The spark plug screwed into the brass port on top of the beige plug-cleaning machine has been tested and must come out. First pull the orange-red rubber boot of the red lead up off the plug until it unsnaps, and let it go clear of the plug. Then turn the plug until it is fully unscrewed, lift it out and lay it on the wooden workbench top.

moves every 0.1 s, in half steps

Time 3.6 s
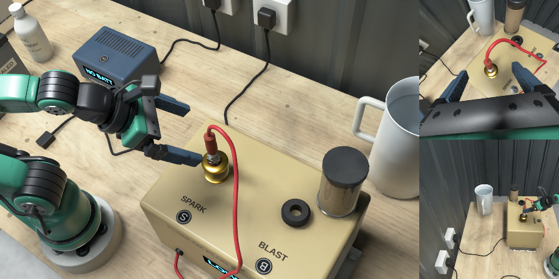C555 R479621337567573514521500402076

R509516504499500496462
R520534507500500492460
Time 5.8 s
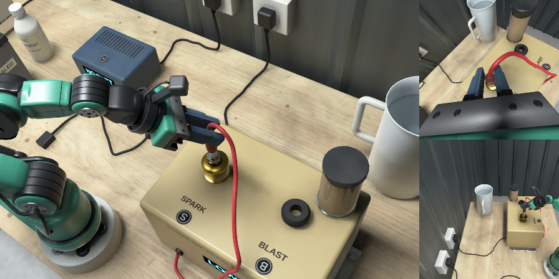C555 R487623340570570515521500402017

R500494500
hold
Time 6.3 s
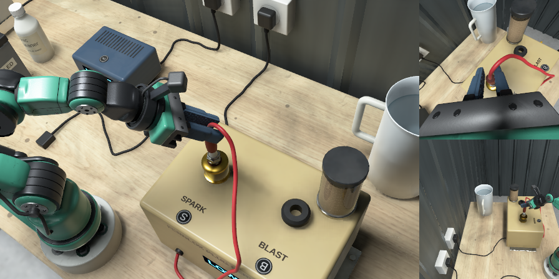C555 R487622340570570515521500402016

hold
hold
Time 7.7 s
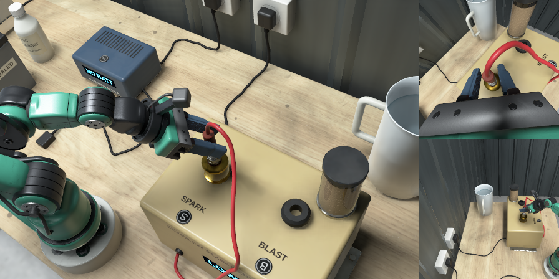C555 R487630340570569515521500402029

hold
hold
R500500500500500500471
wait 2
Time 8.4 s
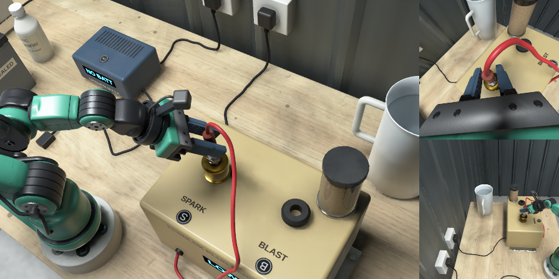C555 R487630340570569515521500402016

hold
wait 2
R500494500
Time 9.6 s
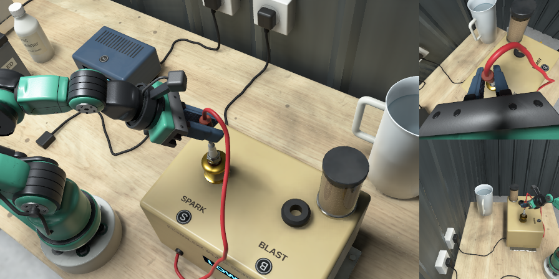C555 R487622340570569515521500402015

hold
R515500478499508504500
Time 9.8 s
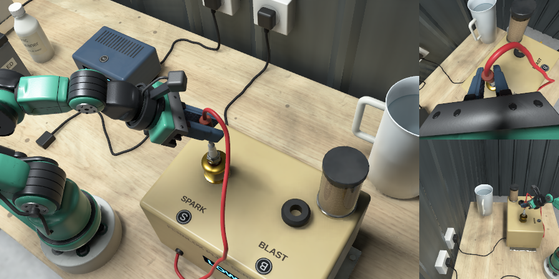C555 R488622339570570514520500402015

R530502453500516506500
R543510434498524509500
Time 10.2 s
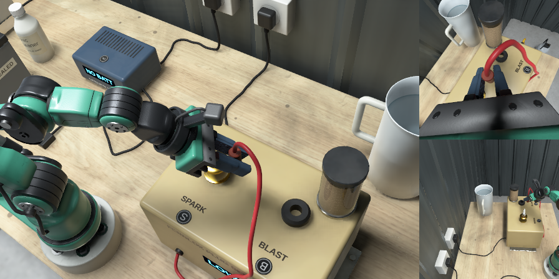C555 R498626325566575502503500400015

R528584456500518506500
R515590476499510504500
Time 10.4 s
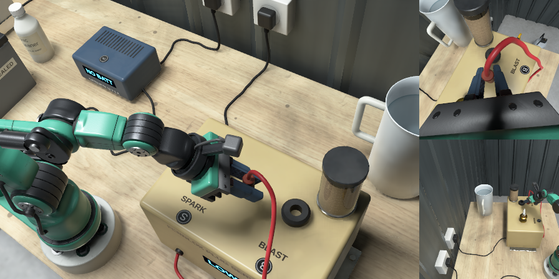C555 R500636321565576498497500400015

R507580486
R502558493500502502500
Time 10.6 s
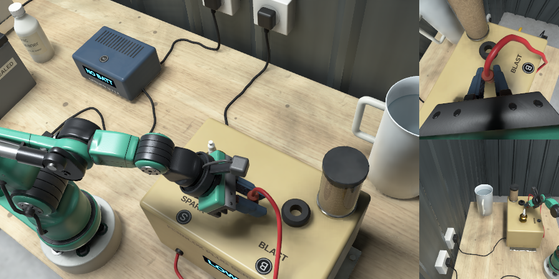C555 R501644320564577498496500400015

R501536498500502500527
R500518500
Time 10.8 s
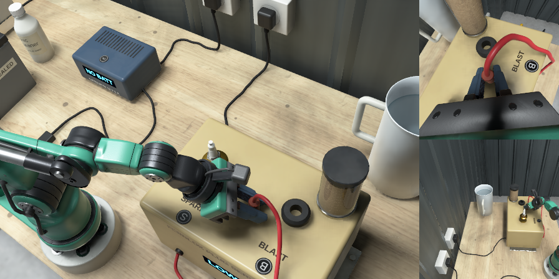C555 R501647319564576497496500400015

hold
hold
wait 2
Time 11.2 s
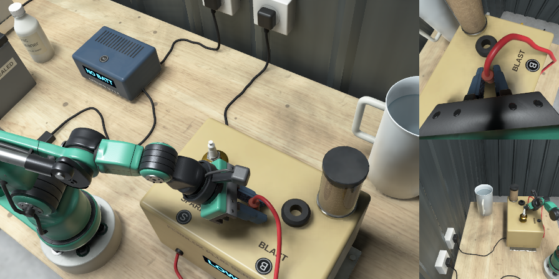C555 R501648320564576497496500400015

hold
hold
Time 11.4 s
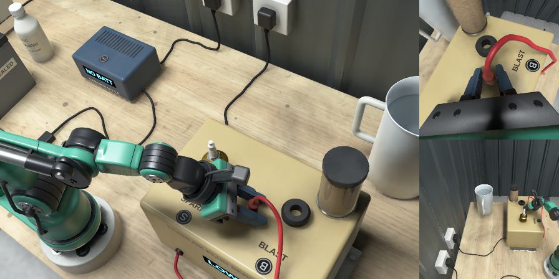C555 R501648320564576497496500400034

hold
hold
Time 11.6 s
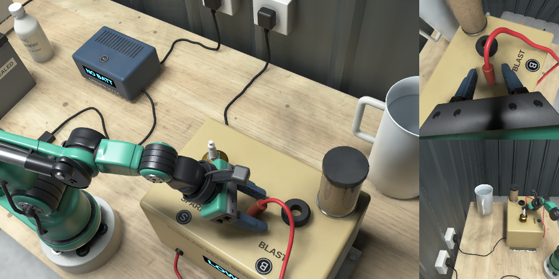C555 R501648320564576497496500400042

hold
hold
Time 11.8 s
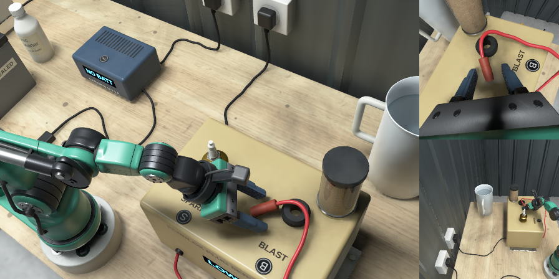C555 R501648320564576497496500400042

R499478502499494511500
R495454505497488521500
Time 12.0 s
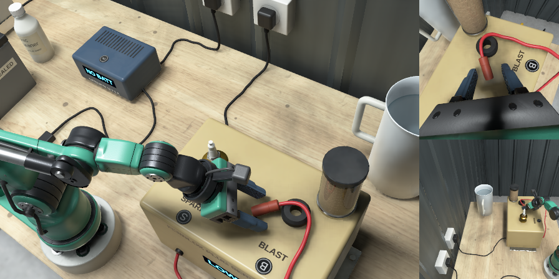C555 R501646320562578498497499400042

R490428509494480532500
R485414514491474539500
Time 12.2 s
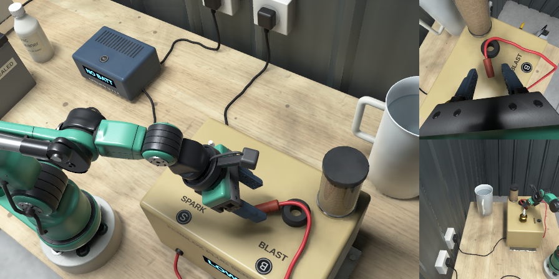C555 R500638321552585500505497400042

R472424530493472545500
R460440545492470549500
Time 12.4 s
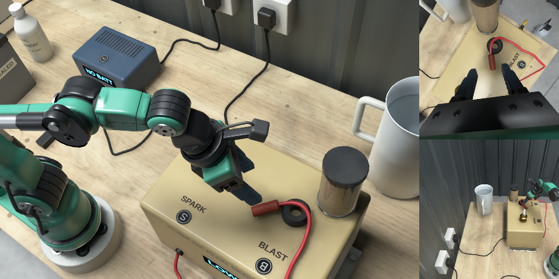C555 R497629324537593502516496401042

R451468560491468548500
R446490567493470545500
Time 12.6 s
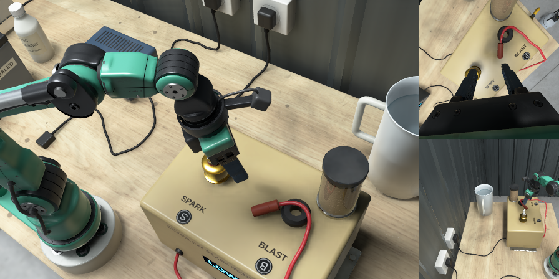C555 R491625330520598502528496404042

R456500554494478534500
R468500539496486524500
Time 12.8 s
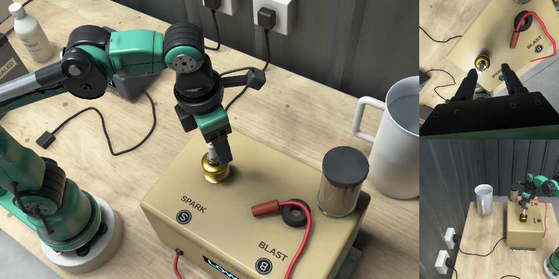C555 R486625336506600500537498407042

R484500520499494513500
R494500508500498506500
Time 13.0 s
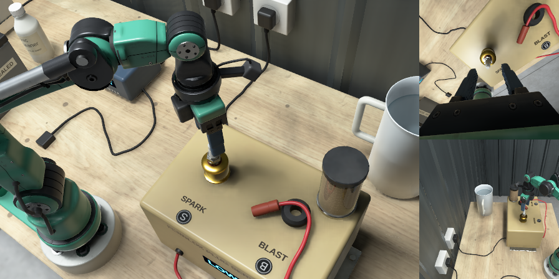C555 R484625339501600500540499408042

hold
hold
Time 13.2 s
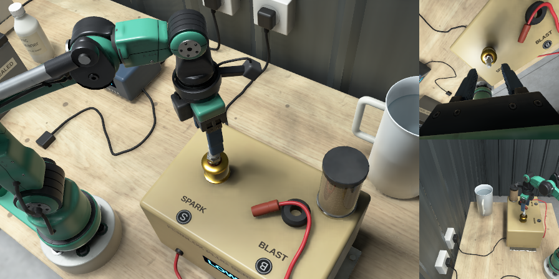C555 R484625339499600499540500408042

hold
R500522502501500498490
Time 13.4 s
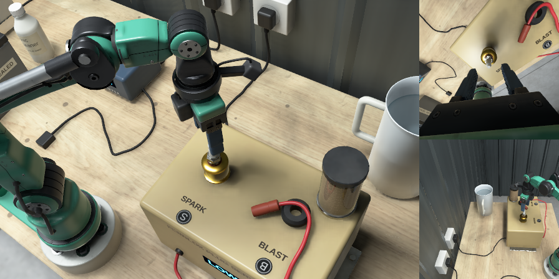C555 R484626339500600500540500408042

R499542502501502498487
R498554500
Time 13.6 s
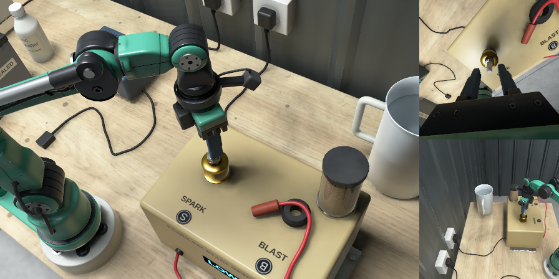C555 R484631339501600500539500408029

R500554500
R500544500
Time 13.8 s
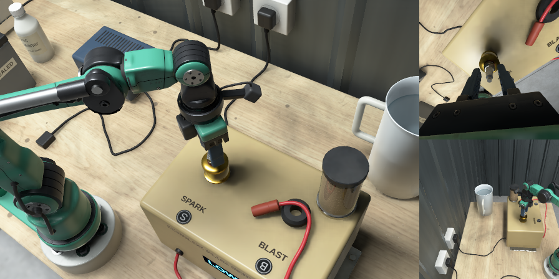C555 R484637339501600500539500408029

R500530500
R500514500
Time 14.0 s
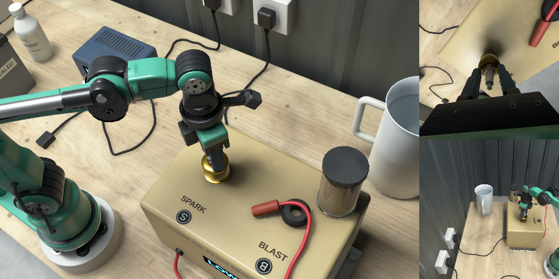C555 R484640339501600500539500408029

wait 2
R500500500500500500471
hold
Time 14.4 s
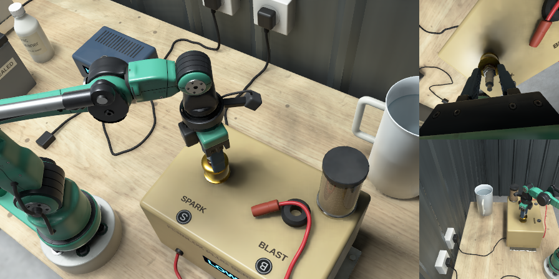C555 R484640339501600500539500408029

hold
hold
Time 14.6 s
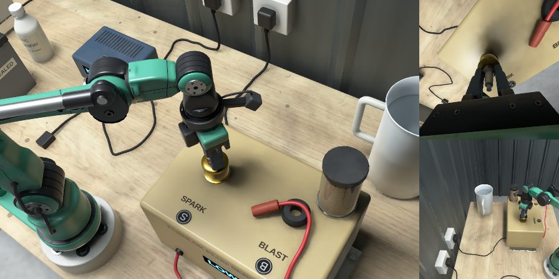C555 R484640339501600500539500408019

hold
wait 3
R500500502500480500500
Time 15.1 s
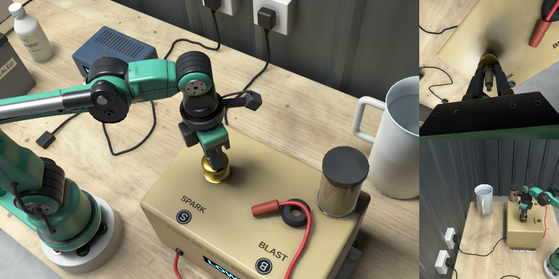C555 R484640339501600500539500408019

R500500502500454500500
R500500502500424500500
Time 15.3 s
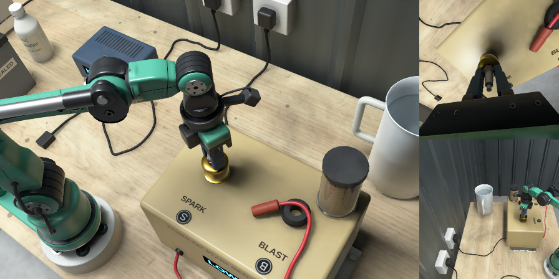C555 R484640339501600500553500415019

R500498502500400500500
R500498502500390500500
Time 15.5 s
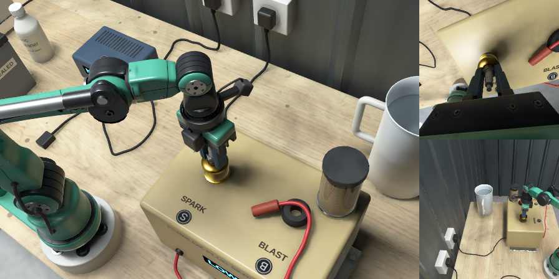C555 R484640339501600500580500439019

R500498502500388500500
R500498502500388500500
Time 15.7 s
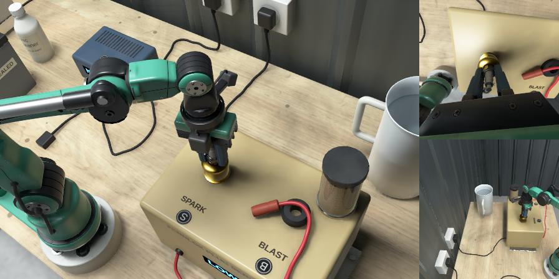C555 R484640339500600500597500477019

R500498502500386500500
R500498502500384500500
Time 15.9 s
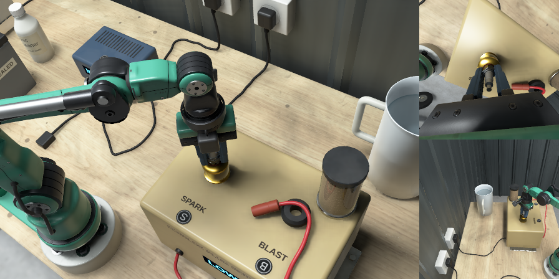C555 R484640339500600500598500519019

R500498502500388498500
R499498502500388498500
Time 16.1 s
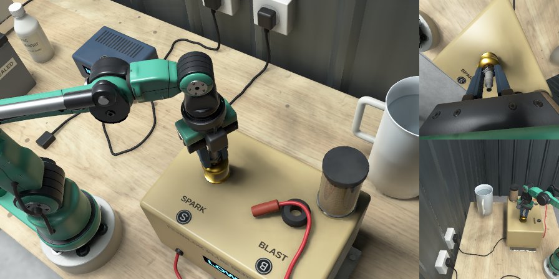C555 R484640339500600500583500556019

R499498502500386498500
R499498502500388500500
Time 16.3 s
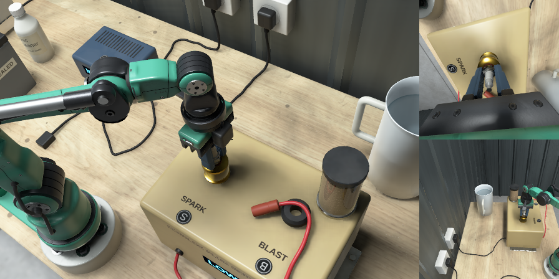C555 R484640339501600500552499585019

R498498500500388500500
R498496500500388500500
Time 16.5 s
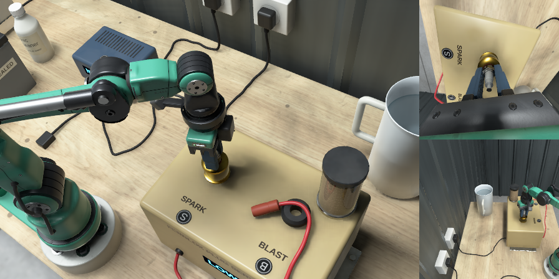C555 R484640339501600500514499599019

R498496500500388500500
R498496500500388500500
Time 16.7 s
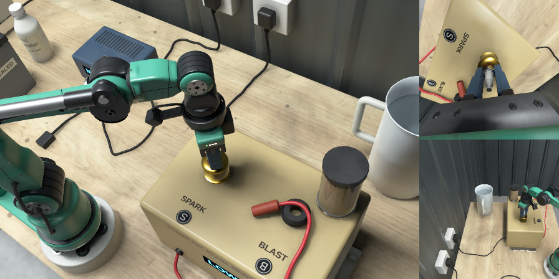C555 R484640339500600501473500596019

R498496500500386498500
R498496500500386498500
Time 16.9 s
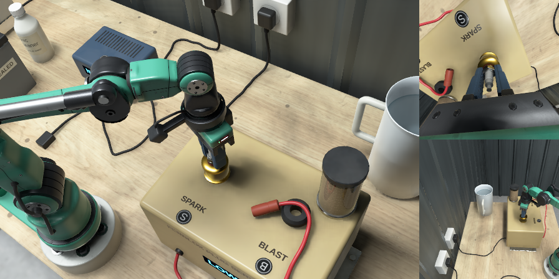C555 R484640339501600501436500577019

R498496500500388500500
R500496500498386500500
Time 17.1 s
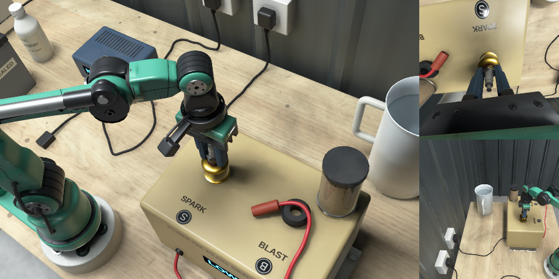C555 R484640339500600501410500544019

R500496500498386499500
R500496500500388498500
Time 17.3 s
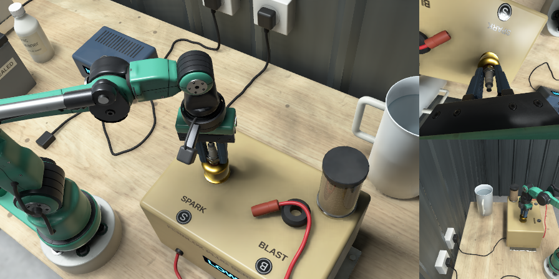C555 R484640339500600501400500504019

R500496500500388498500
R500496500500388498500
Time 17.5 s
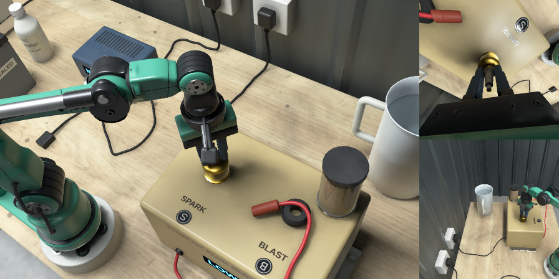C555 R484640339500600501407500463019

R500494500500388498500
R500494500500390498500
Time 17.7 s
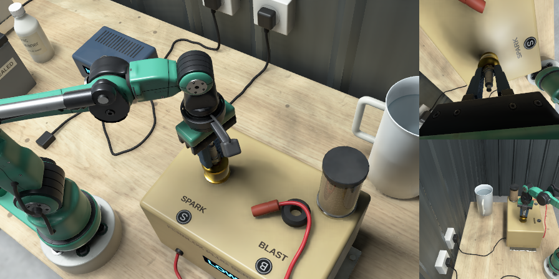C555 R484640339500600501431500428019

R500494500500394498500
R502494500500416498500
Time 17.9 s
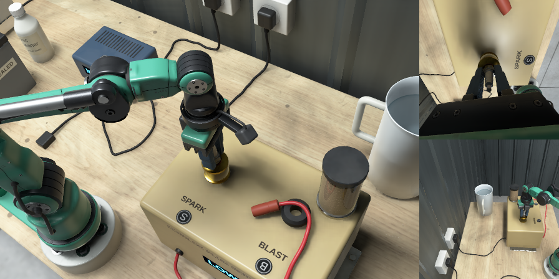C555 R484640339500600500465500406019

R502494500500446498500
R502494500500472498500
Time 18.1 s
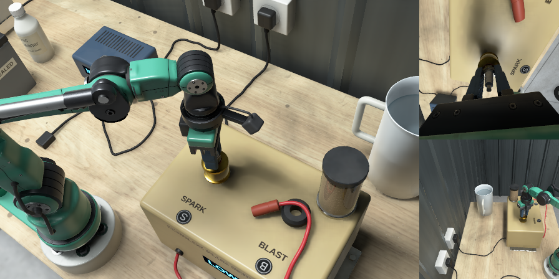C555 R484640339500600500486500401019

hold
hold
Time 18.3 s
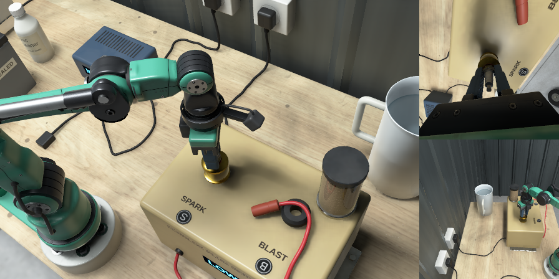C555 R484640339500600500490500401019

R502498500500500498511
R502500501500504498500
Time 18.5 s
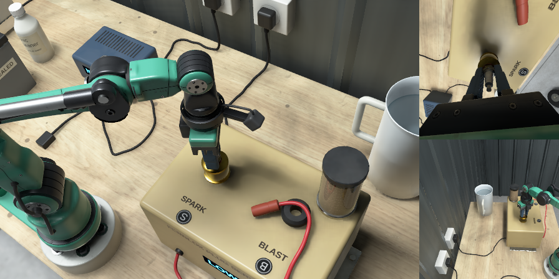C555 R484640339500600500490500401019

R502500501500524498500
R502500501501550498500
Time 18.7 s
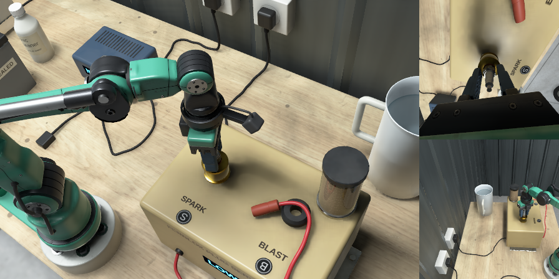C555 R484640339500600500478500402030

R500500500500578500500
R500500500500600500500
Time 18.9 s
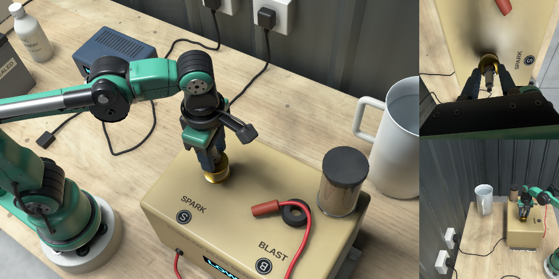C555 R484640339500600500447500415030

R500500500500610500500
R500500500500610500500
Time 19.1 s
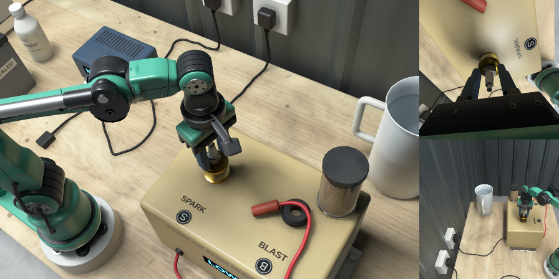C555 R484640339500600500418501443030

R500500500500612500500
R500500500500612500500
